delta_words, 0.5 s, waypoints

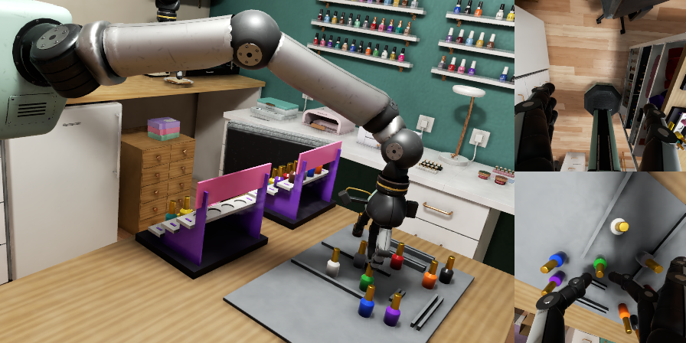R 304 450 813, 0 100 -1, 7 1 100, 23, tips 0 -21 145, 23 101 131, 0 19 146, -23 103 129. L -269 239 1469, 0 100 0, 79 0 -61, 126, tips 0 76 145, 23 -74 147, 0 -74 147, -23 -74 147. Base. Camera 1397, 5 34 94, 99 -14 0

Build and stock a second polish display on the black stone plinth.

R down 23 open 1t500500500i500503497m500500500r500499500 L right 0 B500500500
